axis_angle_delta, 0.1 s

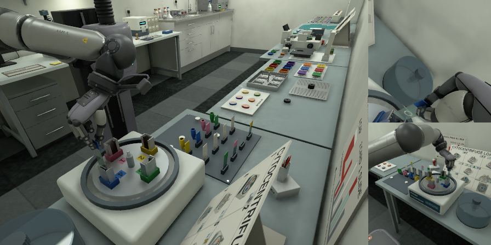R 476 -402 224, -1 -7 -100, -14 -99 7, 0, tips 12 33 104, 14 42 105, 6 38 52, -8 36 47. Base. Camera 854 -571 489, -52 67 -52, 81 59 -5

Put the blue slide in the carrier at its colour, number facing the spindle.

position: 0.0 0.0 -1.1; rotation: 0.83 -0.43 0.35 0.1; thumb: 0.1 1.0 -0.3; index: 0.1 -0.9 -0.3; middle: 0.0 0.0 0.0; ring: 0.0 0.0 0.0
base: 0.0 0.0 0.0
